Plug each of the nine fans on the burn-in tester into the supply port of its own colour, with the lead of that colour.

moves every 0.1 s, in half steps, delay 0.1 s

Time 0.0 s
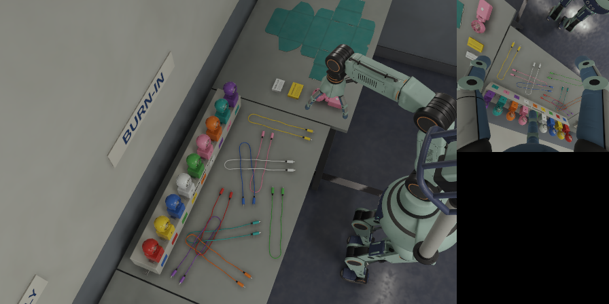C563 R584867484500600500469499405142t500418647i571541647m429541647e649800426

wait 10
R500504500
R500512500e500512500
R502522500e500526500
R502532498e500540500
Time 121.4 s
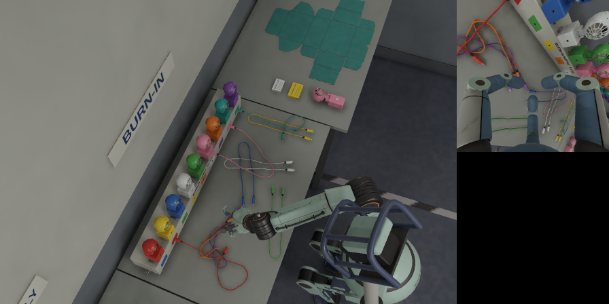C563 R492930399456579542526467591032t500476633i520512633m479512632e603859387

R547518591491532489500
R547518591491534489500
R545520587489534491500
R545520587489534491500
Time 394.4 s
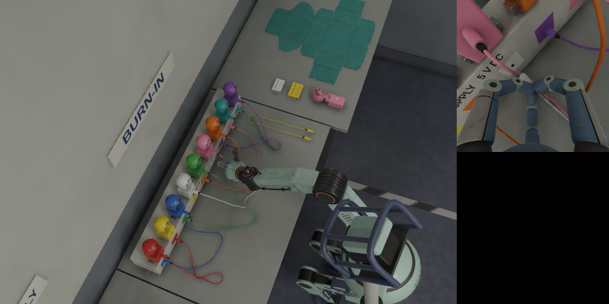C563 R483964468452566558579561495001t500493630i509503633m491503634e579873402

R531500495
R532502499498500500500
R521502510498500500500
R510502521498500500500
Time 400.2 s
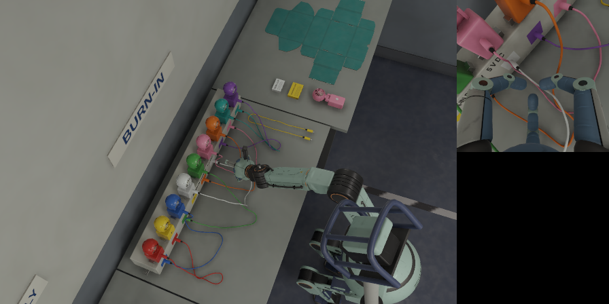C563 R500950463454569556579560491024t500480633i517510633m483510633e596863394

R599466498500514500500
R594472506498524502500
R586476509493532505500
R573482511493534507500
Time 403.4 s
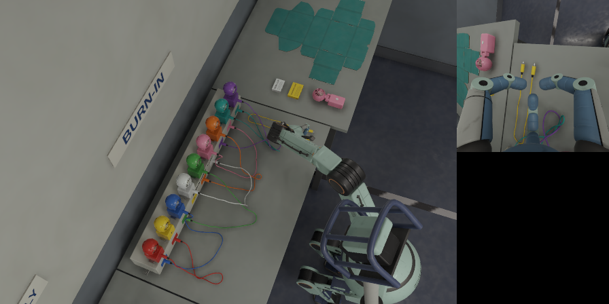C563 R570948495552579532436561452024t500480633i517510633m483510633e590870411

R514516524502536502500
R514518524502538502500
R510520523502536502500
R510522525504536502500
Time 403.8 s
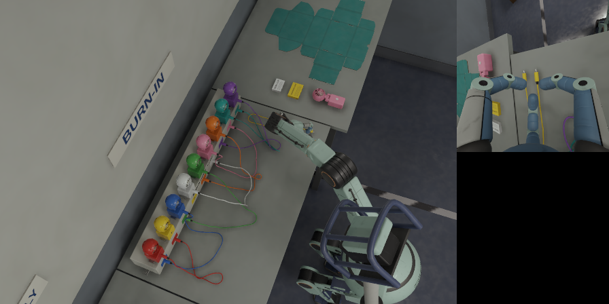C563 R573951500557580518425560472024t500480633i517510633m483510633e586877421

R508524523504538502500
R508526523502538500500
R504530524502536500500
R502536524502536500500
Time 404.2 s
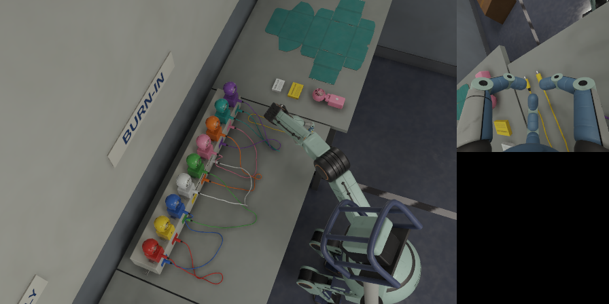C563 R574957504560580502420560496024t500480633i517510633m483510633e583886432

R498540520500534500500
R492544517500530498500
R491534511500520498500
R496516504500508500500
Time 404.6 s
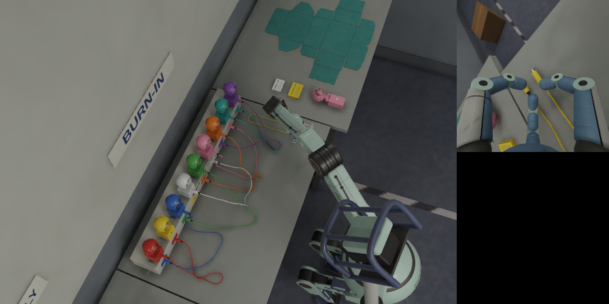C563 R573966508560580489422561513024t500480633i517510633m483510633e581898442

hold
hold
hold
hold
hold
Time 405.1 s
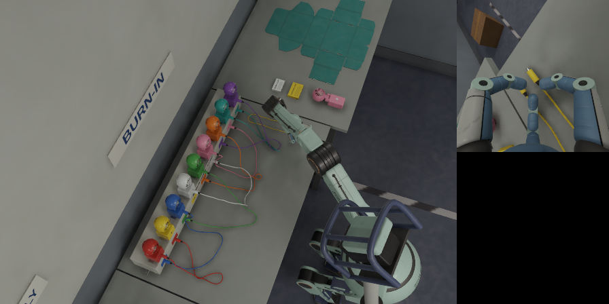C563 R573966508559580489421560514024t500480633i517510633m483510633e581899442

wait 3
R506510501
R512520501
R512520501500498500500
R508516499t500506500i496497500m504497500
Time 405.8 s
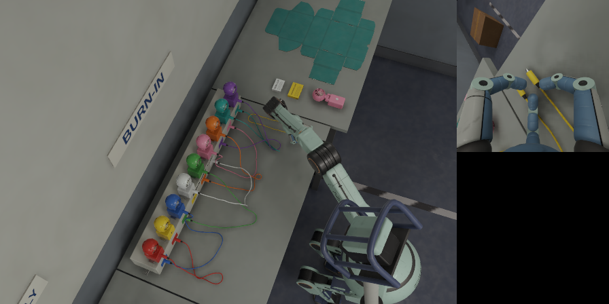C563 R575970508559580489421560513024t500480633i517510633m483510633e581898442

R504514498
R502512500i496497500m504497500
R500508500t500504500i496498500m504498500
R500504500t500504500i496498500m504498500
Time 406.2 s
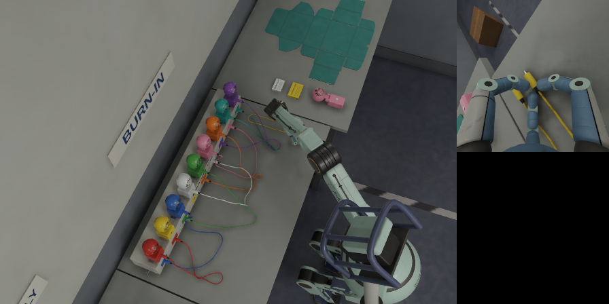C563 R575972508559580490421560513012t500487633i513507633m487507633e581898442

Rt500504500i495498500m505498500
Rt500504500i495498500m505498500
Rt500499500i500500499m505498500
Rt500501499i497498497m503498497
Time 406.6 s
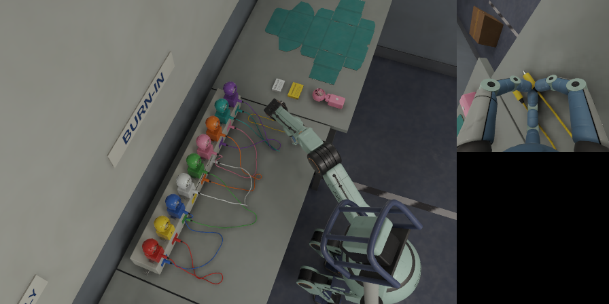C563 R575971508559580490421560513007t500490633i511506634m490505634e581898442

R502500500t500502498i494497495m505497495
R500498500t500504498i494497497
R500494500m505498496
R500490500i494497496m506498495
